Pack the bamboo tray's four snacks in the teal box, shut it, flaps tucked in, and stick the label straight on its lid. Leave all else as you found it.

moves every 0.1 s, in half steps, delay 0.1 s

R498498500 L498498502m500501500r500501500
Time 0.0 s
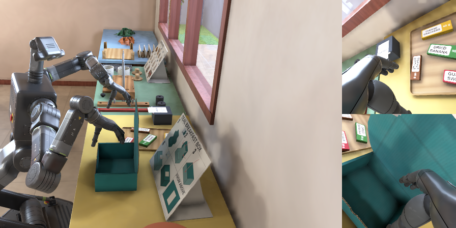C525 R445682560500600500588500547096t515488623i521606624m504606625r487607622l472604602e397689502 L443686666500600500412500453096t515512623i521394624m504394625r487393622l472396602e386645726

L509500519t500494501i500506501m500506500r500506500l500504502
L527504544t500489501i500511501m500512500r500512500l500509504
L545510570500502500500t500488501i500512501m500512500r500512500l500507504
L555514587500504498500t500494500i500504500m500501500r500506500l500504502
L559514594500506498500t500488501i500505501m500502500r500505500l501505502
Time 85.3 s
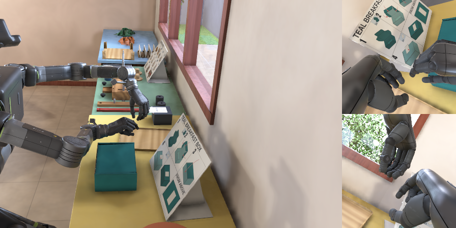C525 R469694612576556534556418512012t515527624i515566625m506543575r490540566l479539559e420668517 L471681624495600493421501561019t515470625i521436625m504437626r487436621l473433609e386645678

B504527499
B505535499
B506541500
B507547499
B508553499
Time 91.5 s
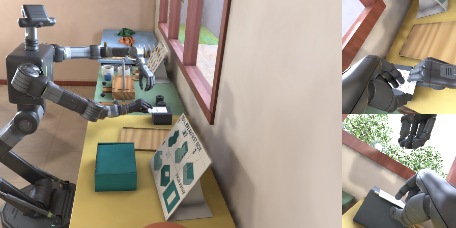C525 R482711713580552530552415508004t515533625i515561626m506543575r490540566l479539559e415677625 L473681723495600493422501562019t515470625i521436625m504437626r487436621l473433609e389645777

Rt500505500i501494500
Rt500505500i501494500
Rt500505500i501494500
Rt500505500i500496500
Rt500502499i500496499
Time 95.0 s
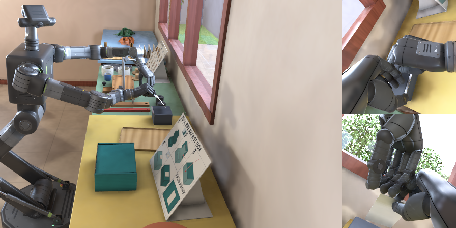C525 R488685714580552530552415508000t515542624i517552625m506545562r490542556l478542551e421663621 L473681723495600493422501562019t515470625i521436625m504437626r487436621l473433609e389645777

R473450454508492497500e513476435 L499510492502502500500
R462466433510488497500e505488412 L499510492
R456478420509486495500e499494399 L501510492502502498500
R456484422509488495500t503510496i502488495r500501499e492500404 L501512492500502498500
R459486429508490497500e490498417 L501512492
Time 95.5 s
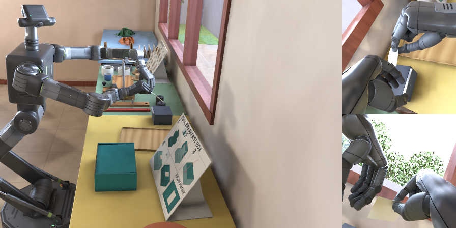C525 R480677699578547541549413507000t514542624i517552625m506545562r490542556l478542551e422659601 L473684722496600493423501563019t515470625i521436625m504437626r487436621l473433609e389647776

R468482446e490492437 L501508494500502500500
R479488467502496498500 L499504496
hold
hold
R498498500 L498498498
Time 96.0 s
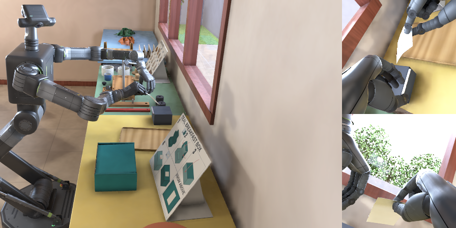C525 R476675692578545544547412507000t514542623i517552625m506545562r490543556l478542551e421659592 L473686721495600493423501564019t515470625i521436625m504437626r487436621l473433609e390648776

Rt504510497i502488496
hold
hold
hold
hold
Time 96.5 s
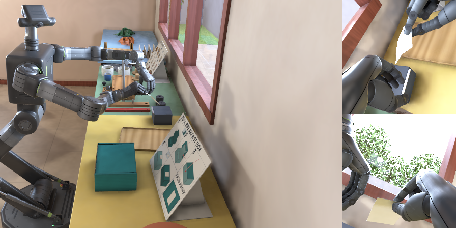C525 R476675692578545544547412507000t514541624i517551625m506545562r490543556l478542551e421659592 L473686721495600493423501564019t515470625i521436625m504437626r487436621l473433609e390648776

Rt505512496i502490496 B499498499
B496491496
L497496494 B493480491
B489469486
L498494486 B485460482
B481453479
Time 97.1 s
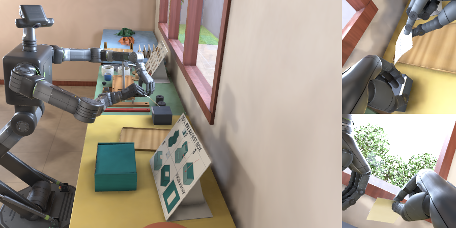C525 R474675678579545541547412505000t515541624i517551625m506545562r490543556l478542551e415659575 L473686706495600493425501566019t515470625i521436625m504437626r487436621l473433609e391647760

B478447476
B477442474
B476438472
B475438472
B475439472
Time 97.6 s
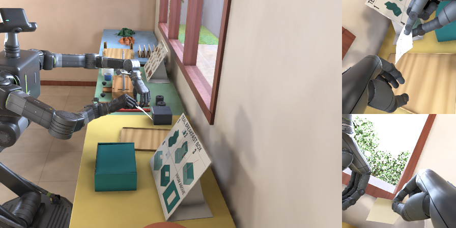C525 R466675632583545534548412501000t515541624i517551625m506545562r490543556l478542551e397659535 L467686661495600494432501573019t515470625i521436625m504437626r487436621l473433609e391648721

B476441473
B478444475
B480450478
B484458481
B487466484
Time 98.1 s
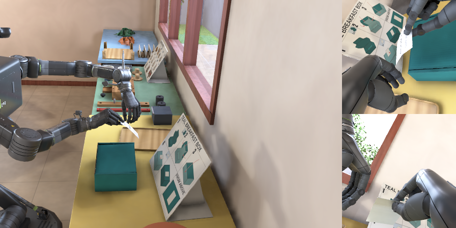C525 R453675588585545526547412496000t515541624i517551625m506545562r490543556l478542551e377659500 L457686616494600495439500579019t515470625i521436625m504437626r487436621l473433609e388648686

B491476489
B494486494
hold
hold
hold
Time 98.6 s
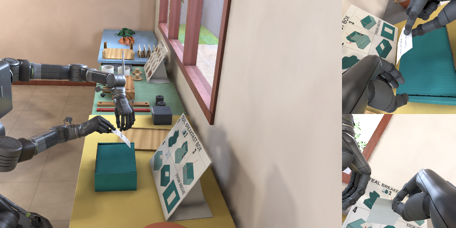C525 R449675575586545524547412495000t515541624i517551625m506545562r490543556l478542551e371659492 L454686604494600495441501581019t515470625i521436625m504437626r487436621l473433609e386648678

hold
Rt505511496
hold
hold
hold
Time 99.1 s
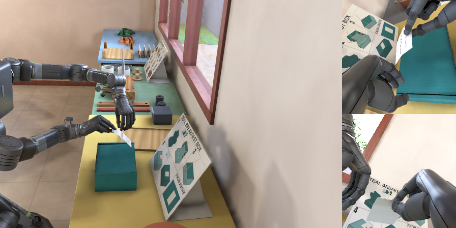C525 R449675576586545524547412495000t515541624i517551625m506545562r490543556l478542551e371659492 L454686604494600495441501581019t515470625i521436625m504437626r487436621l473433609e386648678

R499512490499498504500 L499508494500504500500
R499526478499494508500 L500518488500508502500
R498534472500494510500 L500524486500510502500
R498528476500494510500 L502520486500508500500
R498516488 L501512492500506500500
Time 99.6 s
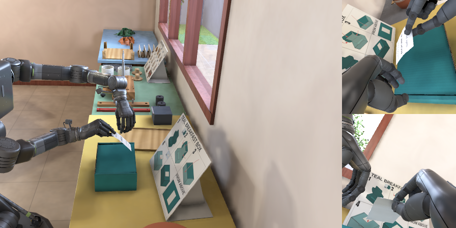C525 R449680572583550526552415497000t515541624i517551625m506545562r490543556l478542551e369659488 L454690602493600495446500584019t515470625i521436625m504437626r487436621l473433609e387650675

R497504494
Rt506512496
hold
hold
R498506498508502501500
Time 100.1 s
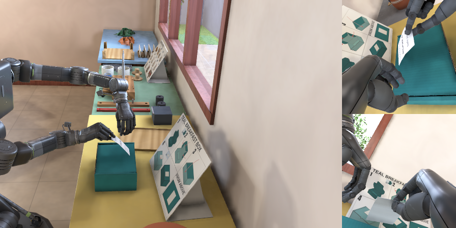C525 R449682571582551527554416498000t515541624i517551625m506545562r490543556l478542551e368659487 L455691602493600495447500585019t515470625i521436625m504437626r487436621l473433609e388650675

R497516496516506502500e499518508
R497522496520508501500
R497522496518508501500
R497522496512504500500
R498522498
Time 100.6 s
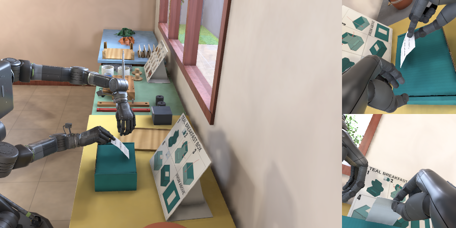C525 R449686571582549529554418484000t516541624i517551625m506545562r490543556l478542551e367665489 L455691602493600495447500585019t515470625i521436625m504437626r487436621l473433609e388650675

R494524499
R490528498 L499498492
R486530498 L507502467
R485532496e494512503 L516506433
R485530496 L522510406
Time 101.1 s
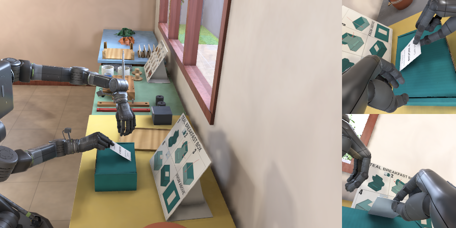C525 R447693571582548530554418483000t516541624i517551625m506545562r490543556l478542551e366669490 L456691598493600495447500585019t515470625i521436625m504437626r487436621l473433609e390650669

R485530496 L526512393
R486532498 L524522401
R486528498 L520532418
R490518500 L510542448
L504544475
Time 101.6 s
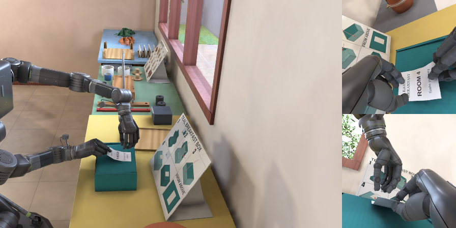C525 R444701570582548530554418484000t516541624i517551625m506545562r490543556l478542551e364673490 L462697575492600496447500585019t515470625i521436625m504437626r487436621l473433609e394652647

L499538494
L498528500
L496516501
Lt500500499
Lt500499499
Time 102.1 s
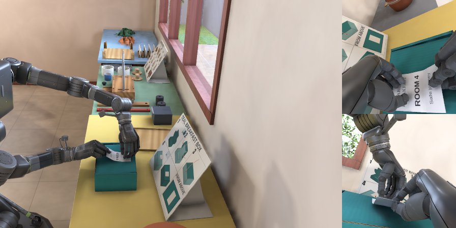C525 R444701570582548530554417483000t516541624i517551625m506545562r490543556l478542551e364673490 L462704573493600495447500585019t515470625i521436625m504437625r487436621l473433609e394655645

R498498500
hold
Lt500496499
Lt501492498i499502499m500501500
R498498502 Lt501491498i499504499
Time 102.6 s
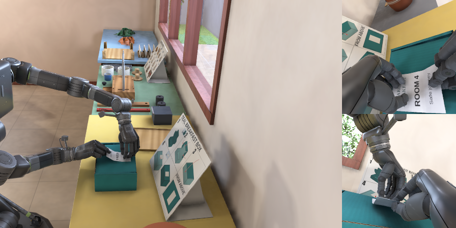C525 R444701570582548530554418483000t516541624i517552625m506545562r490543556l478542551e364673490 L462704573493600495447500585016t515469624i521437625m504438624r487436621l473433609e394655645

Lm500501500
Lt500496499
R498498500 L497504505t499508502i500497501m500497502
hold
Lm500496502
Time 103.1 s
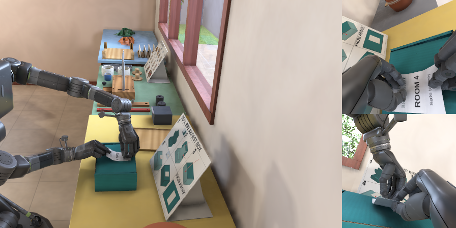C525 R444701570582548530554418483000t516541624i517552625m506545562r490543556l478542551e364673491 L462704573493600495447501585012t515465623i520438625m504439624r487436621l473433609e394655645

Rt503506498i500495498 Lm500496503
Rt499500500i500499500 Lm500495503
Rt500499500i500501500
Rt500498500i500501500
Rt501498500i500502500 Lm500494503
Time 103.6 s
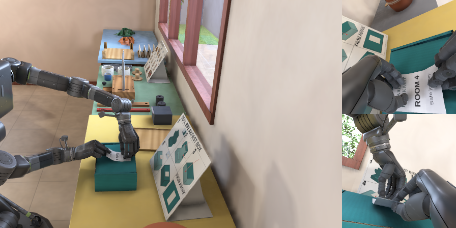C525 R444702570582548530554418483000t515540624i517553626m506545562r490543556l478542551e364673491 L462704573493600495447501585017t515470624i521437625m504439624r487436621l473433609e394655645

Rt501497500i500503500
Rt501492500i499508500m500499504r500499504l500498502
Rt501491500l500499503 Lm499493503
Rt501492500m500499508r500498507l501498505
Rt501495500i499502500m500500505l500499504 Lm499492503
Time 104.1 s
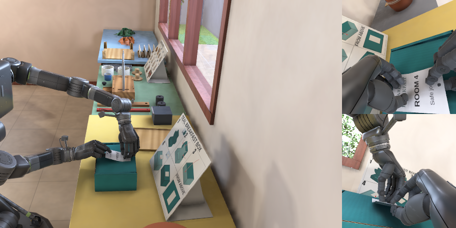C525 R444702570582548530554418483006t514532624i516560625m506544566r490542559l478541554e364673491 L462704573493600495447501585017t515470624i521437625m504439624r487436621l473433609e394655645

Rm500501504r500500503l500500503
Rm500500502r500500502l500500502 Lm500491504
Rt502500500m500500502r500500502 L492504501e501496506
Rm500500502l501500501 L484506500
Rt502501501m500500502r500500501l501500501 L473506498m500491504
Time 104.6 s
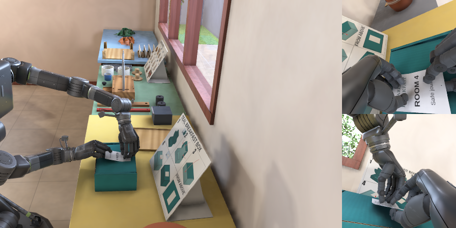C525 R444702570582548530554417484009t514529624i516561625m506544572r490541565l478540558e364673490 L462704573494600495447501585018t515470624i521437625m504437625r487436621l473433609e394655647

L467508497
Rt502501501l500499501 L463510495
Rt502501500 L461510498
R496498501t502501500 L467510499m500497501
R490498500t502501500 L480510501m500498501
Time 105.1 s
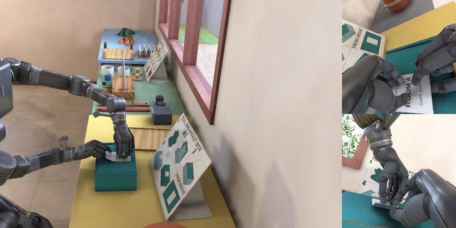C525 R444702570582548530554418484007t515531625i516561625m506544574r490541566l479539559e364673490 L455704572494600495447501585020t515470624i521437625m504432627r487436621l473433609e393656653

R482498499t502501500e497496494 Lm500500501
R473498496e495496491 Lm500500501
R465494495t500502499e492498487 Lm500499501
R455490495e487502480
R446474488e483494470 L488508504m500496502
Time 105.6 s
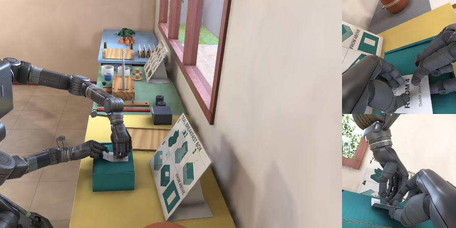C525 R439701569583548530554417483007t516531625i516561625m506544574r490541566l479539560e362673488 L454704572493600495447501585018t515470624i521437625m504437625r487436621l473433609e393656653

R446456476t499501500e480482459 L474508500
R451442457e473468443 L457510496
R459436431e459456427 L451510495m500498502
R465436418e448450421 L449510496
R468440422e445450427 L449510496
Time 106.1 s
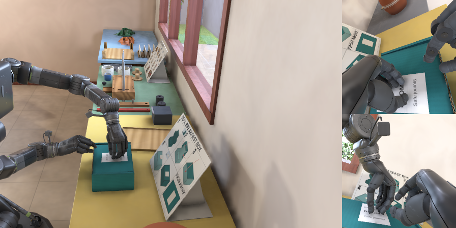C525 R427690559582548530554418483005t515533624i516561625m506544574r490541566l479539560e354665473 L447704571494600495447501585019t515470624i521437625m504436625r487436621l473433609e392656658

R476456445 L451510495
R488476472 L459510498
L470502501
L480488503m500498501
L492470503
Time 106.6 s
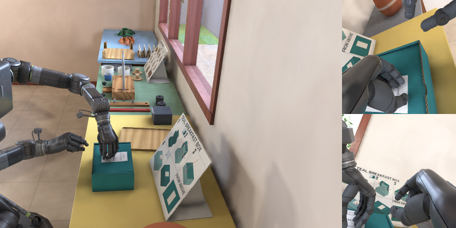C525 R423683549582548530554418484005t515533624i516561625m506544574r490541566l479539560e348660466 L439704570494600495447501585019t515470624i521437625m504435626r487436621l473433609e391656661

L502450502m500501500
L507442503m500502499
L509442503e508466497
L507454503m500501499
L504472501
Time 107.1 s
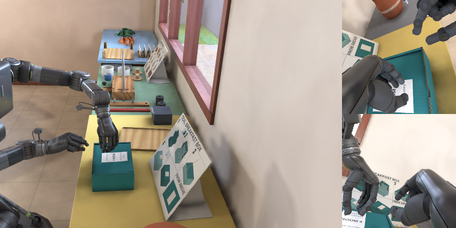C525 R423683549582548530554418483005t515533624i516561625m506544574r490541566l479539560e348661466 L440693570493600495447500585018t515470624i521437625m504436626r487436621l473433609e393650661

hold
hold
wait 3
L499500504
hold
hold
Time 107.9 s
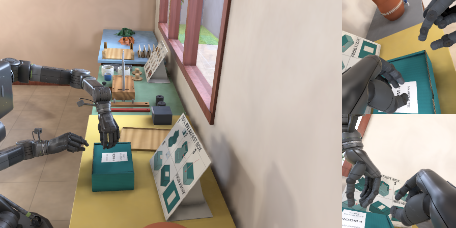C525 R423683549582548530554418483005t515533624i516561625m506544574r490541566l479539560e348660466 L440692571493600495447500585018t515470624i521437625m504437625r487436621l473433609e393650661

hold
L536506509500498500500
L575514515500496500500
L596526518500496500500
L587534515
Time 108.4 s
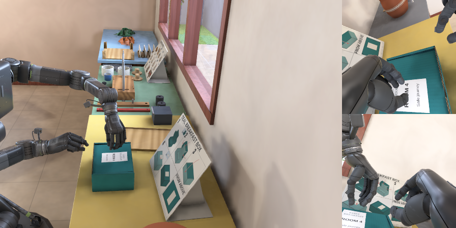C525 R423683549582548530554418483005t515533624i516561625m506544574r490541566l479539560e348660466 L452694573492600495446500584018t515470624i521437625m504437625r487436621l473433609e394651655

L562542511500498498500
L535542507
L515538504
R496498503 L507528503
L501516504
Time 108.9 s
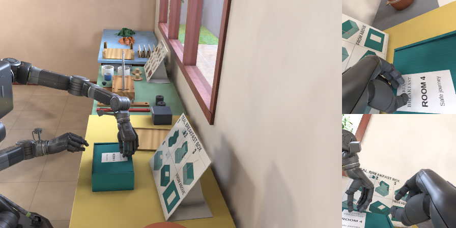C525 R423683549582548530554417483005t515533624i516561625m506544574r490541566l479539560e348661466 L461704574493600495445500583018t515470624i521437625m504437625r487436621l473433609e394655648

L498506502
L496488503
L494468503
L492444501e506468511
L490432501
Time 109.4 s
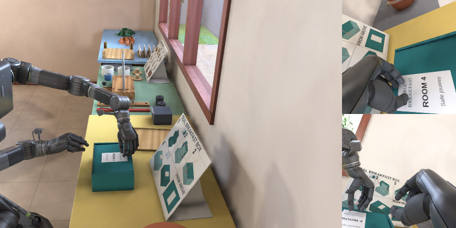C525 R424683549582548530554418483005t515533624i516561625m506544574r490541566l479539560e348661466 L461699574493600495445500583018t515470624i521437625m504437625r487436621l473433609e394653649

L490450501
L494476501
hold
hold
L498498500
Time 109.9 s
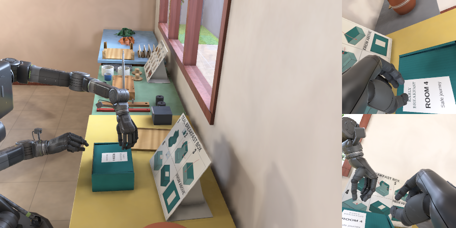C525 R423683549582548530554418483005t515533624i516561625m506544574r490541566l479539560e348661466 L460693574493600495445500583018t515470624i521437625m504437625r487436621l473433609e395649650

hold
hold
L496498501
hold
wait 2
R491480477t500494500i500505500 L483478521t500506500i500494500m500494500r500494500l500495500
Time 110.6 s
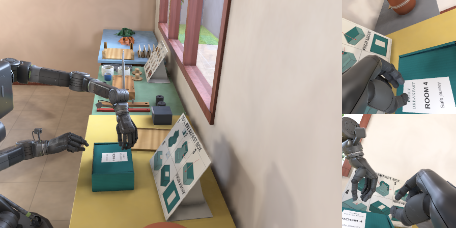C525 R423683549582548530554418483005t515533624i516561625m506544574r490541566l479539560e348661466 L460693574493600495445500583018t515470624i521437625m504437625r487436621l473433609e395649650

R481460454t500489500i500511500 L465460540t500512500i500488500m500488500r501489500l500489500
R472442435500500500500t500484500i499516500e435450447 L452442558t500516500i500484500m500485500r501485500l499485500
R469438430t500483500i499517500e425444447 L447438563t500517500i500483500m500484500r500483500l500483500
R472444433t500482500i500517500 L452442560t500515500i500486500m500486500r500485500
R478454447 L461454548l501495500
